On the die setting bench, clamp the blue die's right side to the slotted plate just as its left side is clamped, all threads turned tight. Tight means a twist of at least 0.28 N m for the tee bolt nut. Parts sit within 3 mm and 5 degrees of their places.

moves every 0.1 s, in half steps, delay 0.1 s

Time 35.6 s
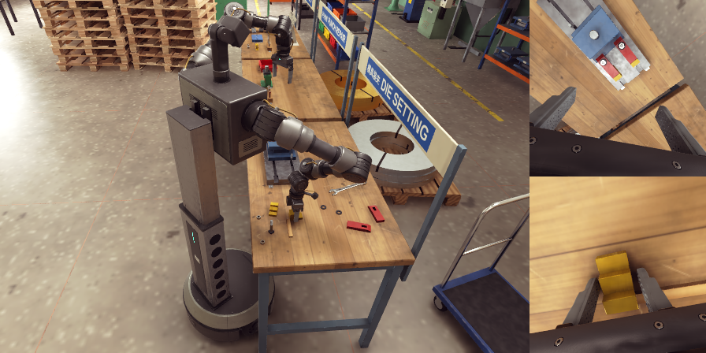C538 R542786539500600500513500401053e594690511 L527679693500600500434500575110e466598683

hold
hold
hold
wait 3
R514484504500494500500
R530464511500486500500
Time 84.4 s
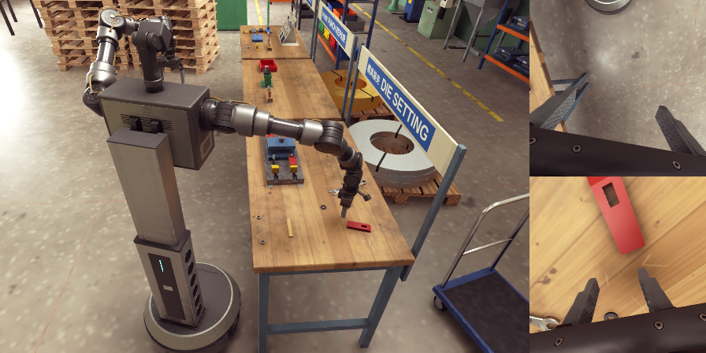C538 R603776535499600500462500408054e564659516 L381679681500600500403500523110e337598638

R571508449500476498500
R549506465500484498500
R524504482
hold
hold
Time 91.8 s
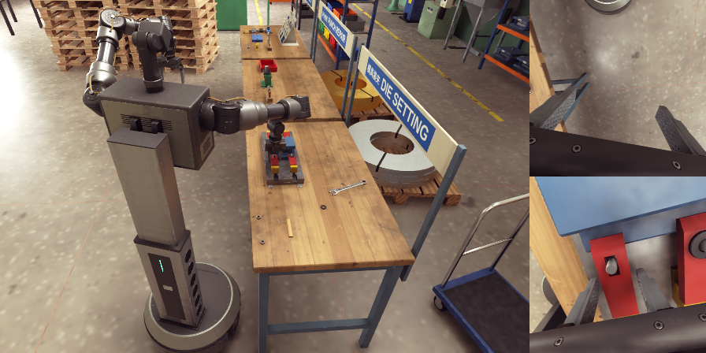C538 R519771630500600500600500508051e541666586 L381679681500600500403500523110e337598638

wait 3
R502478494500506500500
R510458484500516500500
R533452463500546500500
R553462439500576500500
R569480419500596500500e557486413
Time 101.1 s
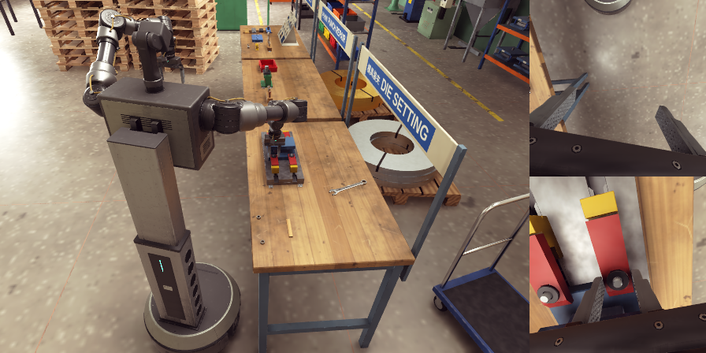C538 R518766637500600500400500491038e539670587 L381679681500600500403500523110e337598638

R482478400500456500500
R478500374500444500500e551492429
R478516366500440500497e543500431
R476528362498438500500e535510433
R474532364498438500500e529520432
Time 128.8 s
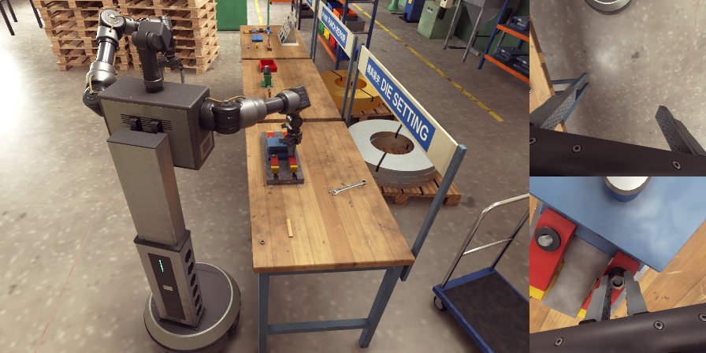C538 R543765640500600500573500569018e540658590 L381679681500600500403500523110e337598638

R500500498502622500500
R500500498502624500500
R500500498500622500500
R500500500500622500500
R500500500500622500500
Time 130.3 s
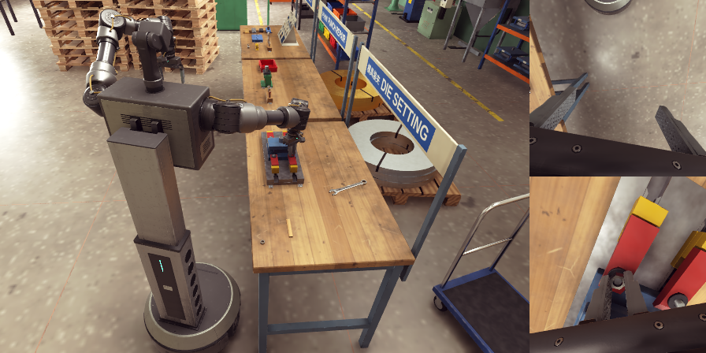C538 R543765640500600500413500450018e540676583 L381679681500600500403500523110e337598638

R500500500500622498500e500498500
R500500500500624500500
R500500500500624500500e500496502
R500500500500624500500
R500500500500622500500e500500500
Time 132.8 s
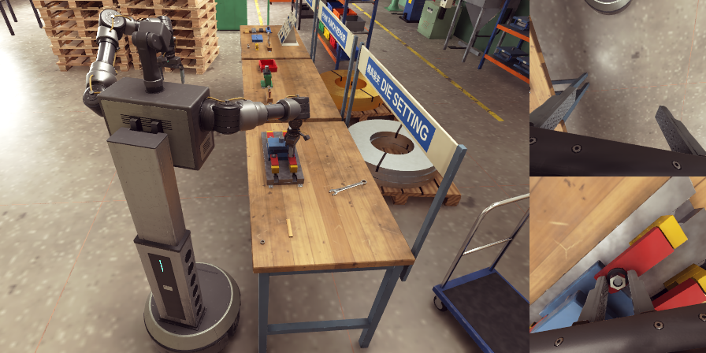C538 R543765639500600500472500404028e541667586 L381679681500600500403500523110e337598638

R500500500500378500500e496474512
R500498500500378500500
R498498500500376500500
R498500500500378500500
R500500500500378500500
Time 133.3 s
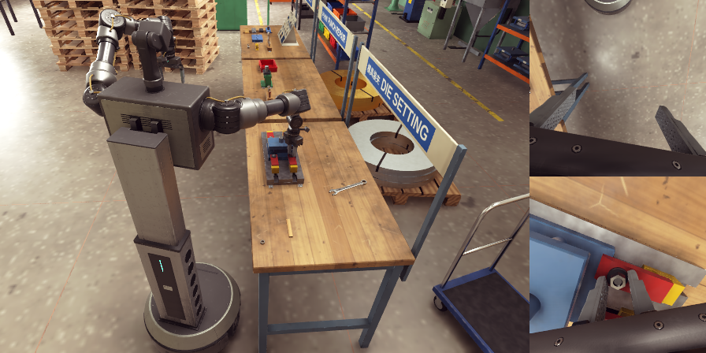C538 R543765640500600500579500438028e540660589 L381679681500600500403500523110e337598638

R500500498500378500500e500492502
R500498500500376500500e502502496
R500500498500376500500
R500500500500378500500e500500498
R500500500500378500500e500500498
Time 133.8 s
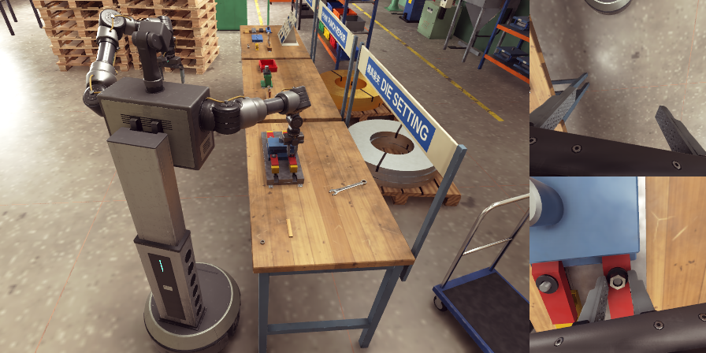C538 R543765639500600500595500531028e540658590 L381679681500600500403500523110e337598638

R500500500500384500500e500500498
R500498500500424500500
R500500500500470500482
hold
R500500500500500500500
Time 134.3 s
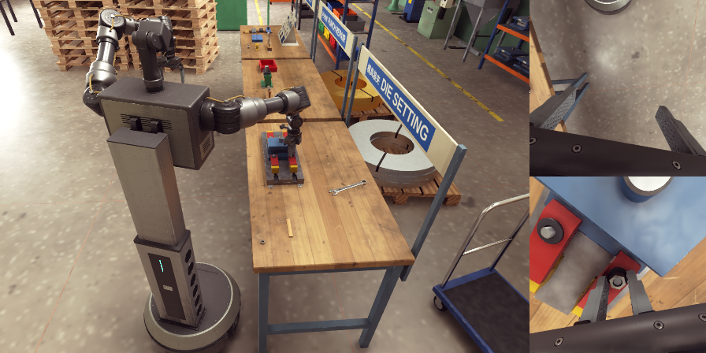C538 R543765640500600500556500583019e540658590 L381679681500600500403500523110e337598638

hold
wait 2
R500500500500548500500
R500500500500598500500
R500500500500622500500
R500500498500622500500
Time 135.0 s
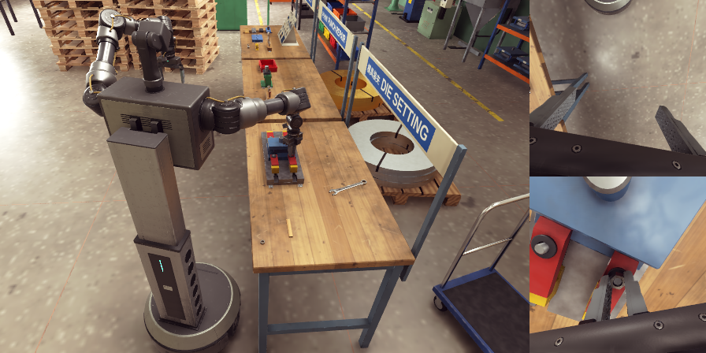C538 R543765640500600500579500561018e540660589 L381679681500600500403500523110e337598638

R500500498502622500500
R500500498502624500500
R500500500500624500500
R500500500500622500500
R500500500500622500500
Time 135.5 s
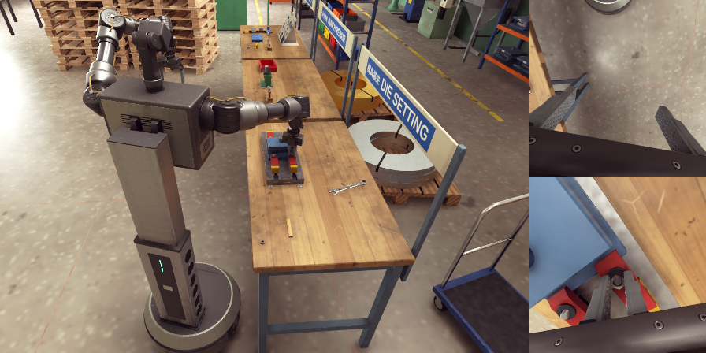C538 R543766639500600500591500458018e541666586 L381679681500600500403500523110e337598638

R500500500500624500500
R500500500500624500500
R500500500500622500500
R500500500500622500500
R500500500500624500500
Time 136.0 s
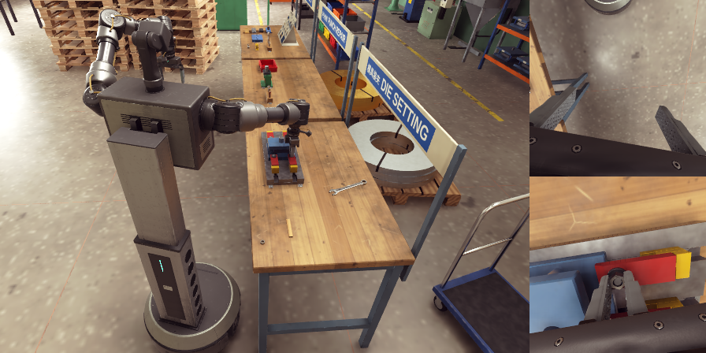C538 R543766640500600500494500400018e540673584 L381679681500600500403500523110e337598638

R500500500500624498500
R500500500500622498500
R500500500500624500500e500504496
R500500500502622500500
R500500500500622500500e502496496
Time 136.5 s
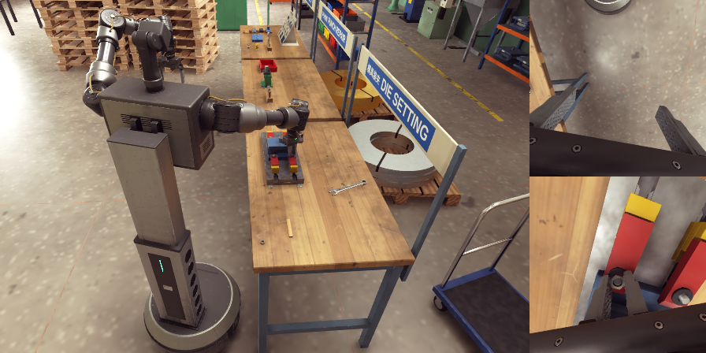C538 R543766640500600500413500450018e540676584 L381679681500600500403500523110e337598638

R500500500500624500500
R500500500500622500500e500498500
R500500500500622498500e500498500
R500500500500622500500
R500500500500616500500e498508498
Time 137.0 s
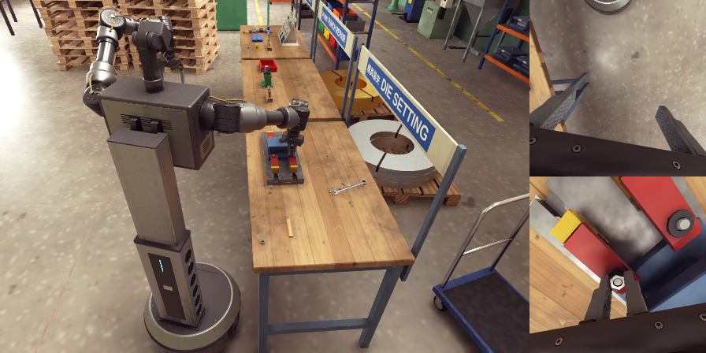C538 R543766640500600500416500554018e540676583 L381679681500600500403500523110e337598638

R500500500500576500500
R500500500500530498510
hold
hold
hold
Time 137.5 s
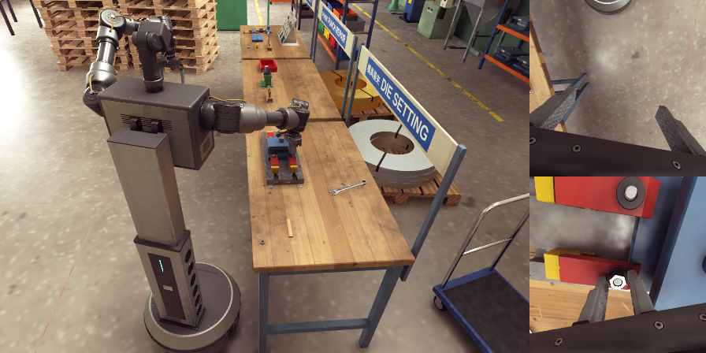C538 R543766640500600500456500590028e540677583 L381679681500600500403500523110e337598638

R500500498500492500500
R500500498500452502500
R500500500500406502500
R500498500500382500500
R500498500500378500500
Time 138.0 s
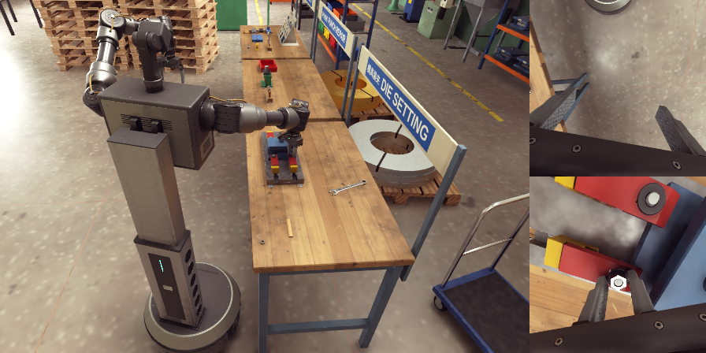C538 R543766639500600500430500571028e540676583 L381679681500600500403500523110e337598638

R500500500500376500500e504476506
R500500500500376500500
R500498500500376500500
R500498500500376500500
R500498500500378500500
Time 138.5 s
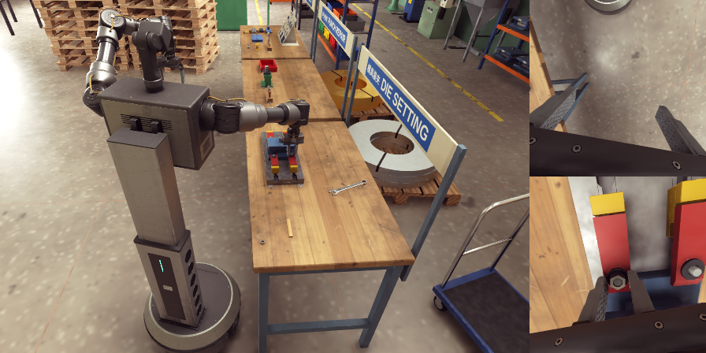C538 R543766639500600500404500471028e541671585 L381679681500600500403500523110e337598638

R500500498500378500500
R498500500500376500500
R500500500500378500500e498474512
R500498500500378500500
R500498500500376500500
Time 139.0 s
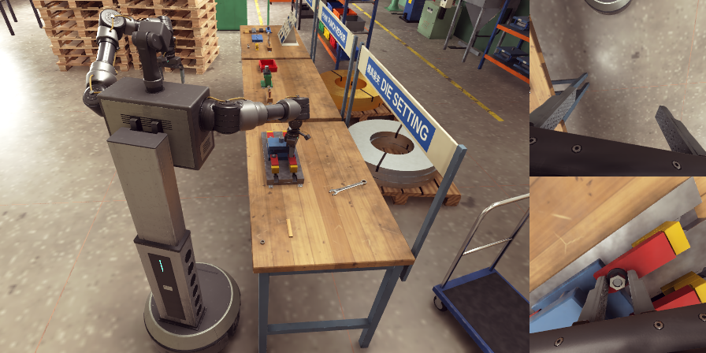C538 R543766639500600500492500400028e541664587 L381679681500600500403500523110e337598638

R498500500500378500500
R500500500500378500500
R500500500500376500500
R500500500500376500500
R500498500500378500500e498488504
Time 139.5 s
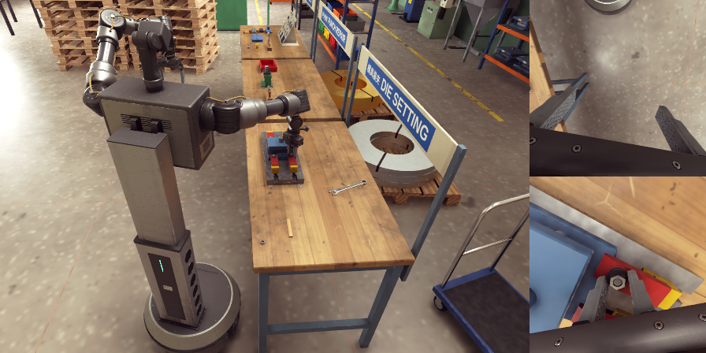C538 R543766639500600499579500439028e540661589 L381679681500600500403500523110e337598638

R498500500500378500500
R500500500500378500500e500498500
R500500500500378500500e502504496
R502500498500378500500e504506494
R500498500500384500500
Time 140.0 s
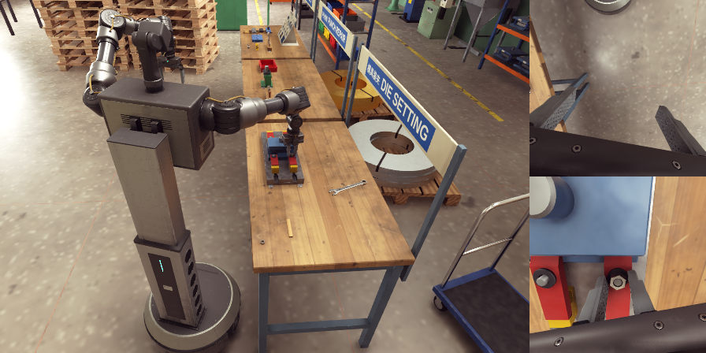C538 R543766639500600500591500541028e540659590 L381679681500600500403500523110e337598638

R500500500500424500500
R498500500500470500472
hold
R500498500
hold
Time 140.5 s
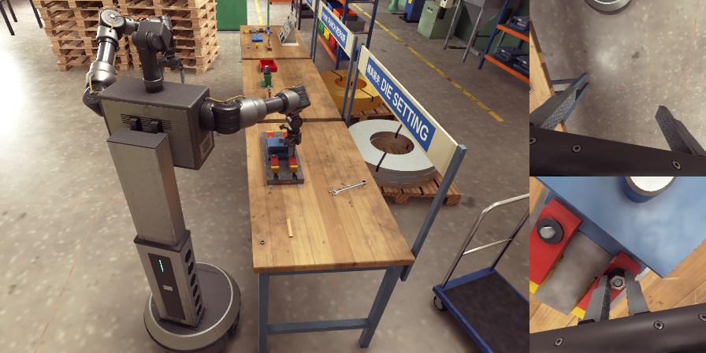C538 R543766639500600500555500583019e539658590 L381679681500600500403500523110e337598638

R500498500500498500500
R500500500500484500500e502508494
R500498500500470500500
R500494498500474500500
R500490500
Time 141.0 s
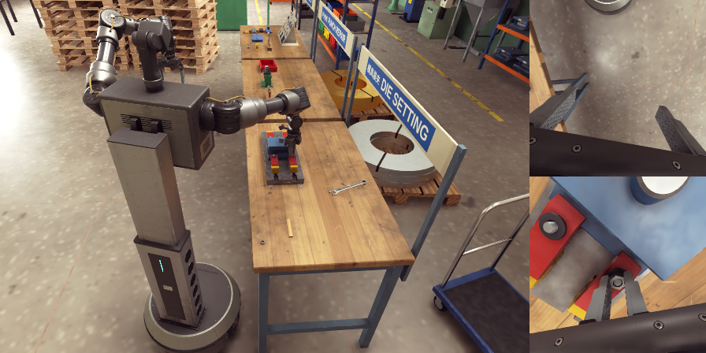C538 R543766639500600500547500588018e540659590 L381679681500600500403500523110e337598638

hold
R500490500
hold
hold
R498490500500548500500
R498490502500594500500
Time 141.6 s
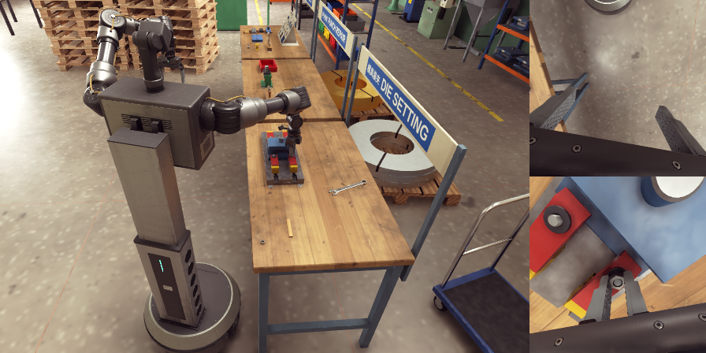C538 R543766639500600500542500591018e540658590 L381679681500600500403500523110e337598638

R498490500500618500500
R498490500502618500500
R498490500502620498500
R498490500500620498500
R498490500502620500500
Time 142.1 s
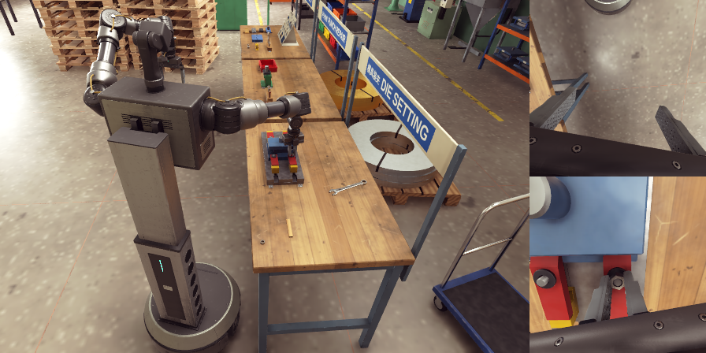C538 R543766639500600500598500519018e541663587 L381679681500600500403500523110e337598638

R498490500502618500500
R498490500500618500500
R498490500500620500500
R498490500502620498500
R498490500502620498500
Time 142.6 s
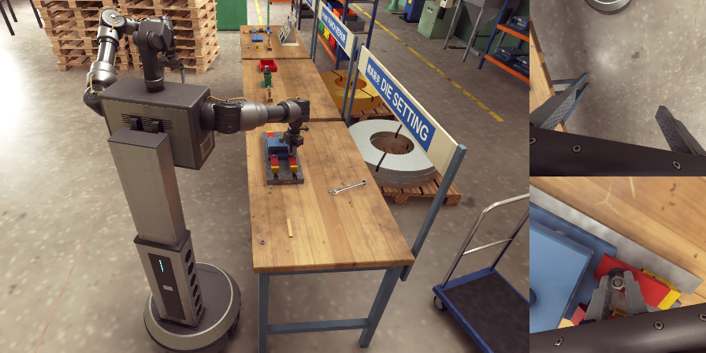C538 R543766640500600499564500423018e541669585 L381679681500600500403500523110e337598638

R498490500500618500500
R498490500500614500500
R498490500502600500500
R498490500502582500500
R498490500502572500500
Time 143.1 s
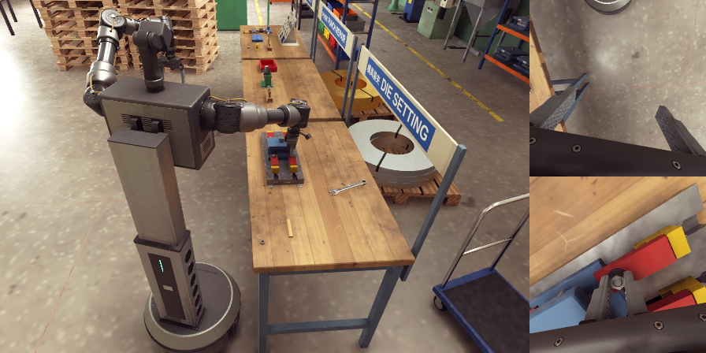C538 R543766639500600500470500405018e541674584 L381679681500600500403500523110e337598638

R498490500500568500500
R498490500500568500500
R498490500500568500500e502492500
R498490500502568500500e506490502
R498490500500568498500e502494500
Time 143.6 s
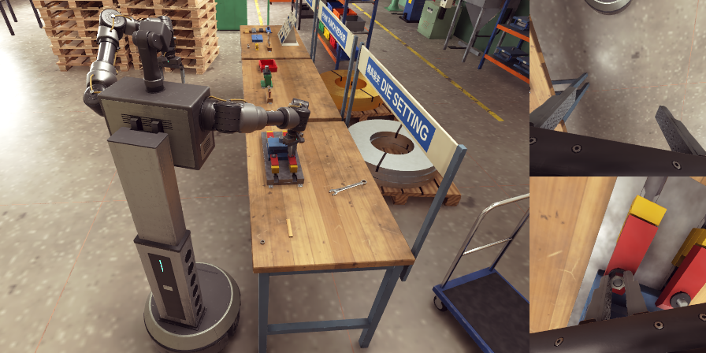C538 R543766639500600500416500445018e540676583 L381679681500600500403500523110e337598638

R498492500500568498500e502494498
R498492500502566500500e504496500
R498498498500478500500e500502498
hold
hold
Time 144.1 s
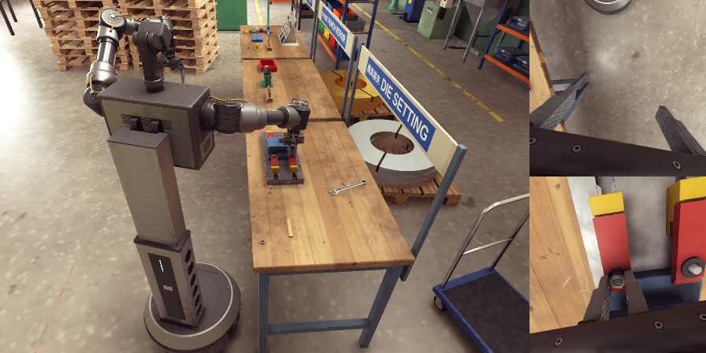C538 R543765640500600500403500474020e540676583 L381679681500600500403500523110e337598638

hold
hold
R498500498500520500500
R498500498500536500500
R498500498500532500500
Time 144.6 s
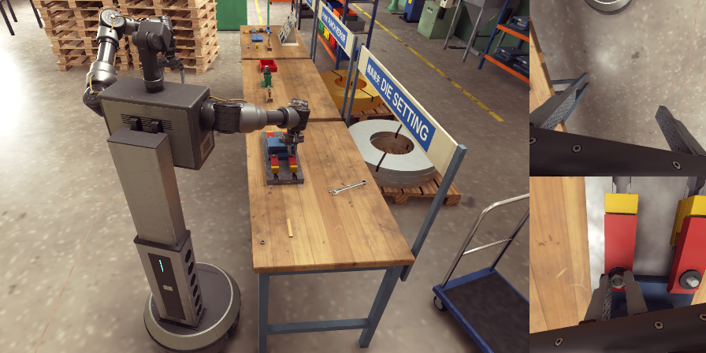C538 R543765640500600500405500469019e540676583 L381679681500600500403500523110e337598638

hold
hold
hold
R498500498500502502513
hold
hold
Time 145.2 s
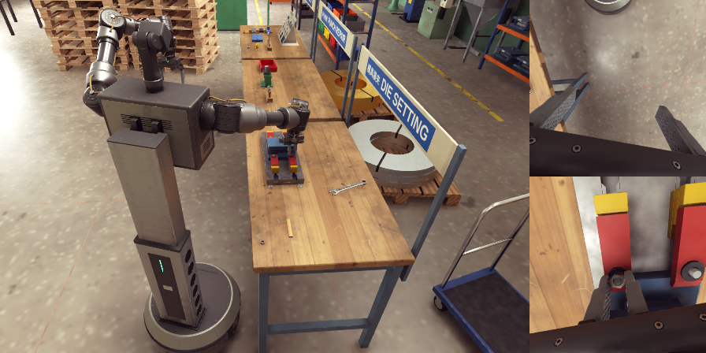C538 R543765640500600500402500478020e540677583 L381679681500600500403500523110e337598638

R500500498500502500500
hold
hold
R500498500
hold
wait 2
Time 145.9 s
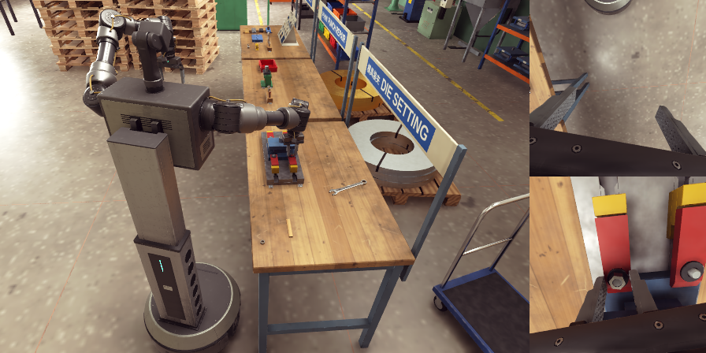C538 R543765639500600500402500479032e540677583 L381679681500600500403500523110e337598638

hold
R498480492e514480494
R494460478500496500500e532462477
R485458442500492500500e553454449
R474472404500486500500e563458421
R466492373500484500500e564472401
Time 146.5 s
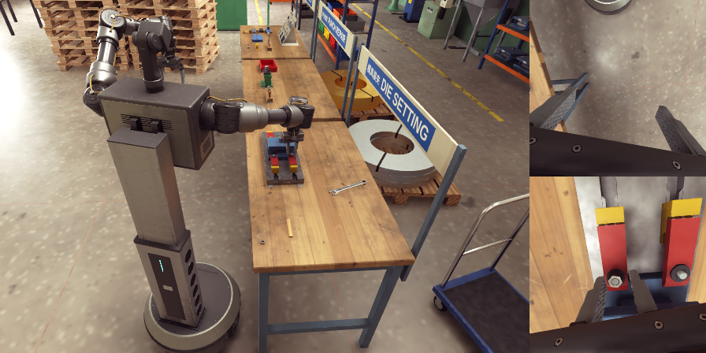C538 R541759632500600500403500475032e550668573 L381679681500600500403500523110e337598638

R464508363500482502500
R464518363498480502500
R464522367498480502500
R462526367498480500500
R462526365500482500500
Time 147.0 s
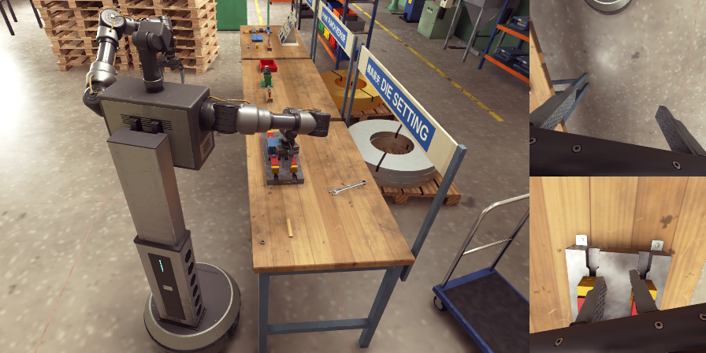C538 R533761601500600500408500461032e559668553 L381679681500600500403500523110e337598638

R462524365500482502500
R464524363500480502500
R464524365500480500500
R464524367500482500500
R462524367498482502500
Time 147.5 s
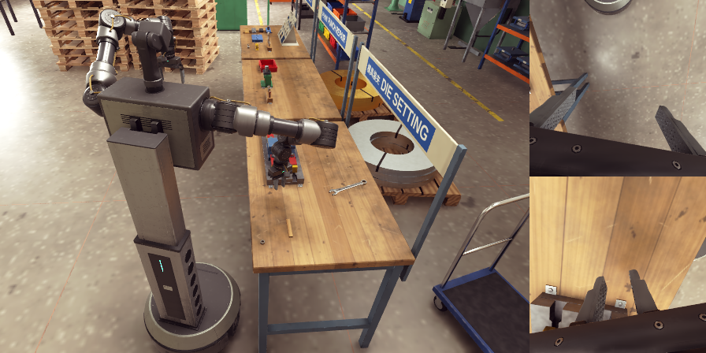C538 R523768567501600500416501446032e563667531 L381679681500600500403500523110e337598638

R464524367500480502500
R462524367500480502500
R464524365500480500500
R464524367500482500500
R466524373500482500500
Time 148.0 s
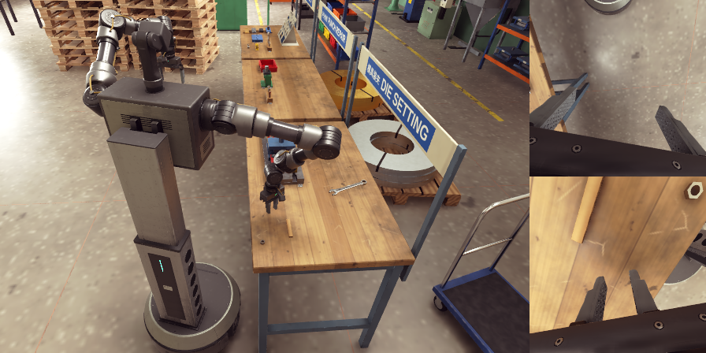C538 R514774532500600500426500432032e562664513 L381679681500600500403500523110e337598638

R468522381500484500500e490524472
R472520392502484500500e486540478
R479514416502486500500
R487510440502490500500
R492506472
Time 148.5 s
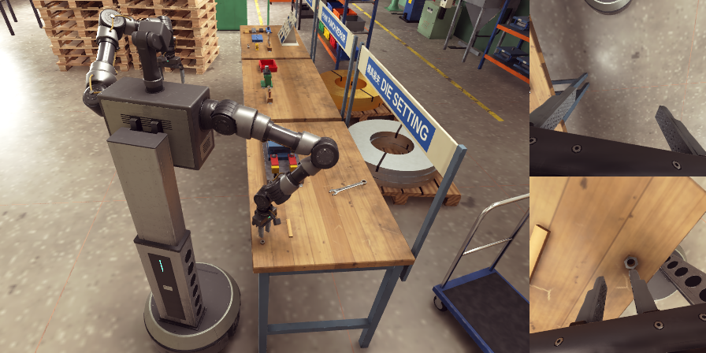C538 R506779502500600499437499422032e559671504 L381679681500600500403500523110e337598638

hold
R500500502
hold
hold
R496516500500494500500
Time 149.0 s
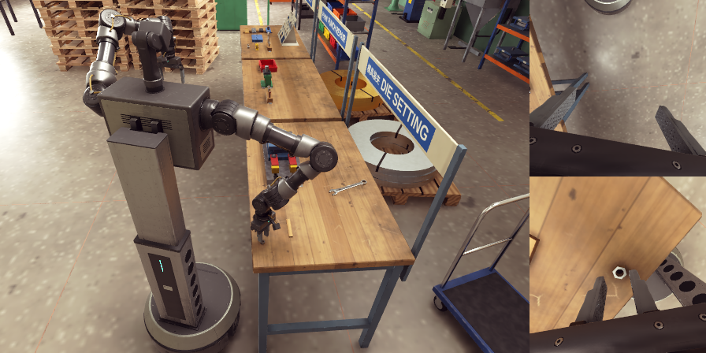C538 R505780499500600500438500421032e559672504 L381679681500600500403500523110e337598638

R494530500500488500500
R494536500500490500500
R498532500
R500520500
hold
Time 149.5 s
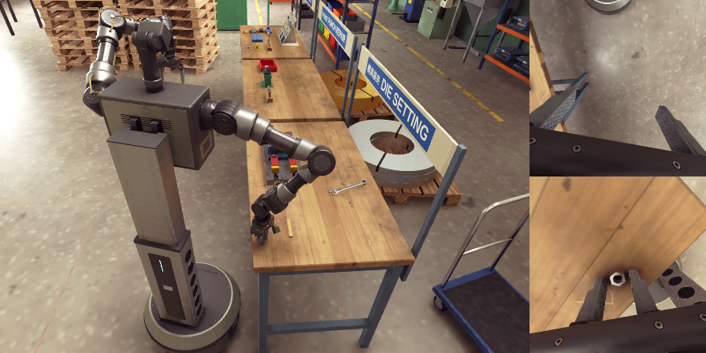C538 R504786499500600500443500418032e557678505 L381679681500600500403500523110e337598638

hold
R500498500500500500478
hold
R500500500
hold
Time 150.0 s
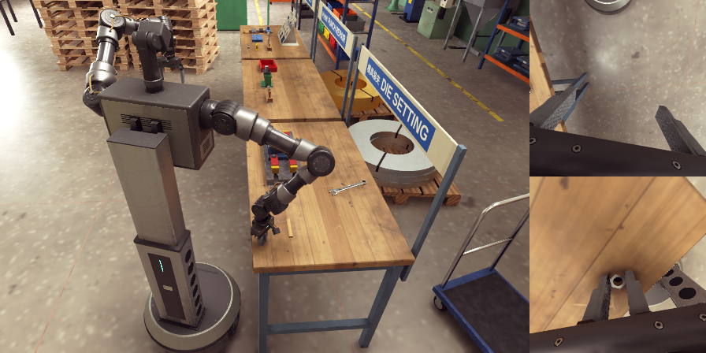C538 R504787499500600500443500418019e557678505 L381679681500600500403500523110e337598638

hold
hold
R500482508500492500500
R502464524500480500500
R505456556500454500500
R509458586500428500500
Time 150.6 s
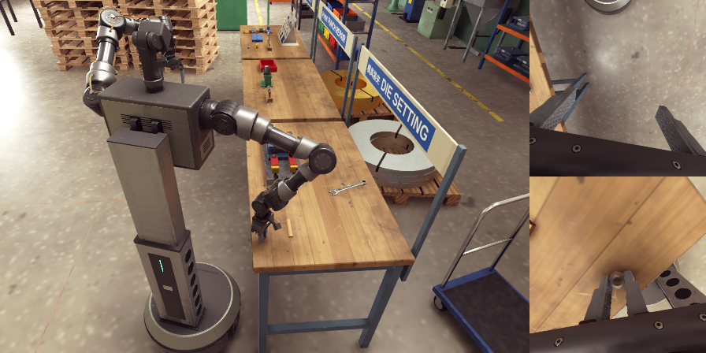C538 R505783502500600500451500413018e558675505 L381679681500600500403500523110e337598638

R508466608500410500500
R510474616500402500500
R512480620500398500500
R514482620500398500500e505512578
R514484618498398500500e502520590
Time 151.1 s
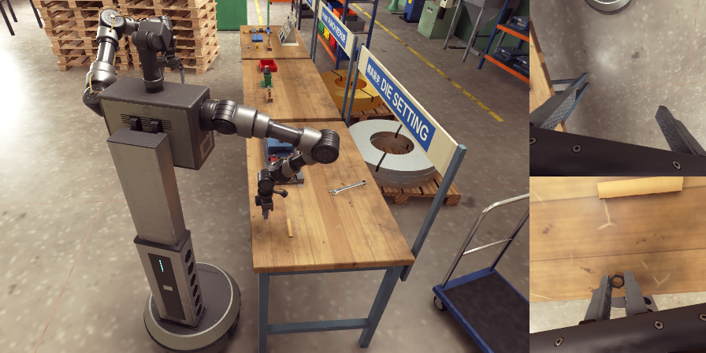C538 R507775531500600501532501405018e562668514 L381679681500600500403500523110e337598638

R514482618498398498500e498520594
R514482618498398498500e494516594
R512482620498396498500
R512484620498398500500
R512484618500400500500
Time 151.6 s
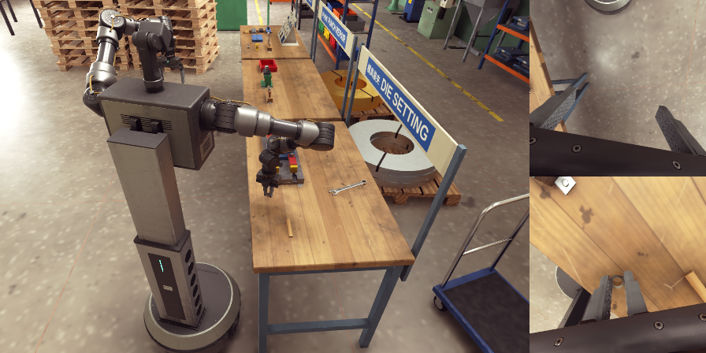C538 R511770562500600500595500468018e561672537 L381679681500600500403500523110e337598638

R512482620500398500500
R512482620500396500500
R510482620500398500500e479486580
R510482620502398500500e475482580
R512482622502398500500
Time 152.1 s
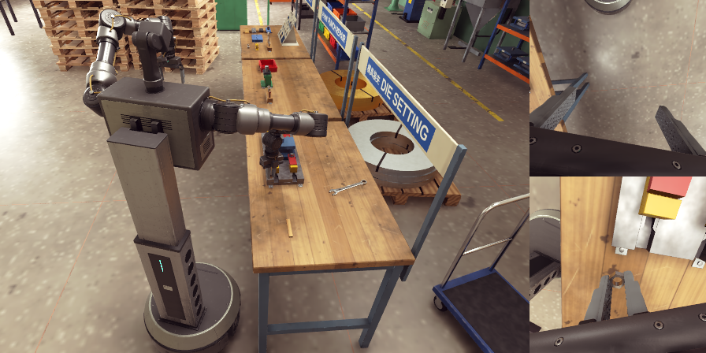C538 R514766593500600499584501555018e557670557 L381679681500600500403500523110e337598638

R512482620500398500500
R512482620500398500500
R512482618502398500500
R510484610502404500500
R510488596502416498500
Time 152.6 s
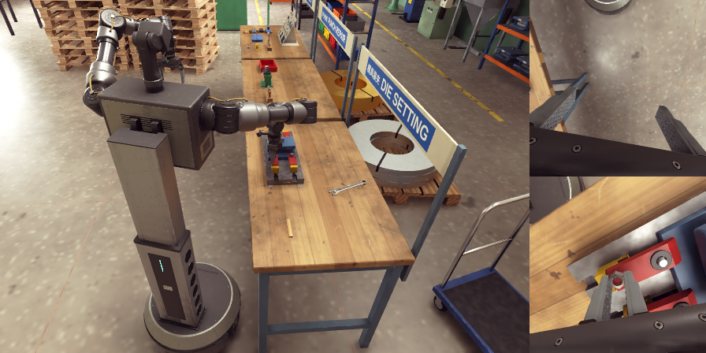C538 R517762624499600500509501600018e548666577 L381679681500600500403500523110e337598638

R507498572500438498500
R505508546500460500500
R502510520502480500500
R502504506
hold
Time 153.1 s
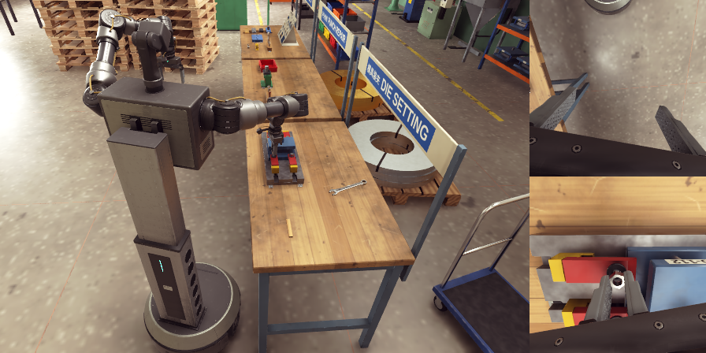C538 R518762638500600500469500595018e540664589 L381679681500600500403500523110e337598638

R500498498500500500500
hold
R498502500
R500506498
R500508498
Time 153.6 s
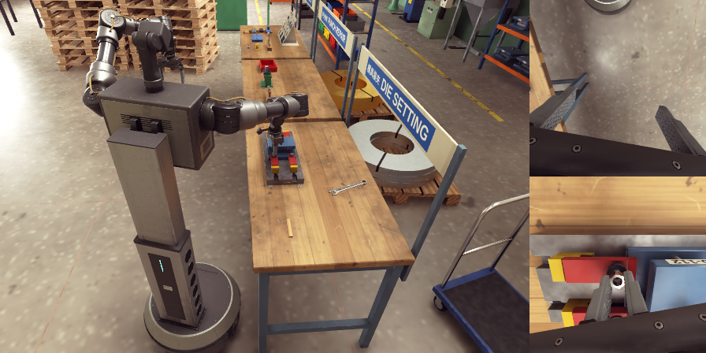C538 R518763638500600500469500595018e540665588 L381679681500600500403500523110e337598638

R500508498
R500508498
R500508498
R500506500
R500500500
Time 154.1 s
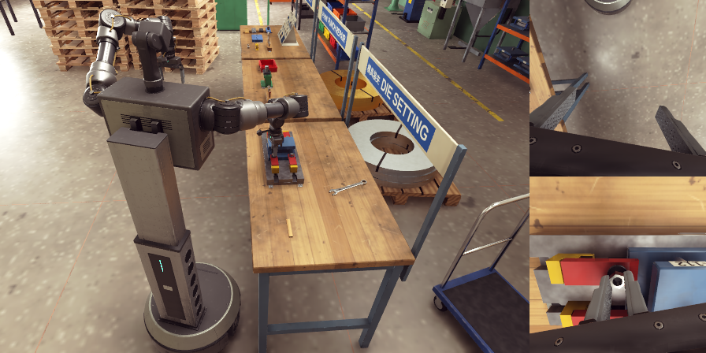C538 R518764637500600500469500595018e539665588 L381679681500600500403500523110e337598638

hold
hold
hold
hold
hold
R500500500500548500500
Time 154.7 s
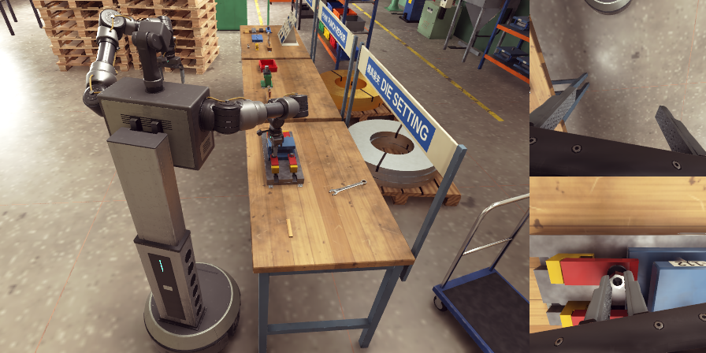C538 R518764637500600500469500595018e539665588 L381679681500600500403500523110e337598638

R500500498500598500500
R500500498500622500500
R500500500500624500500
R500500500500624500500
R498500500500624500500
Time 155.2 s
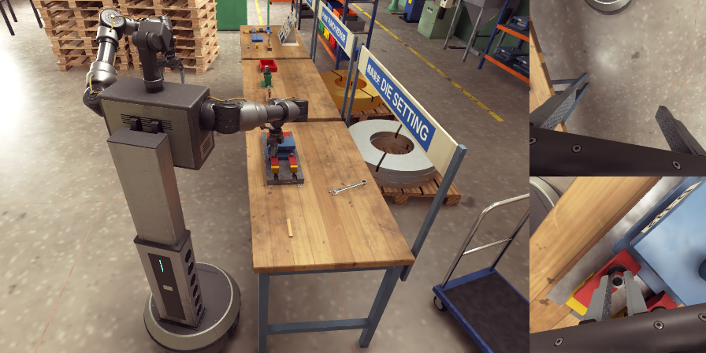C538 R518764637500600500553500585018e540669587 L381679681500600500403500523110e337598638

R498500500500624498500e498510498
R498500500500624498500
R498500500500624500500e500496502
R500500500502624500500
R500500500502624500500e500496504
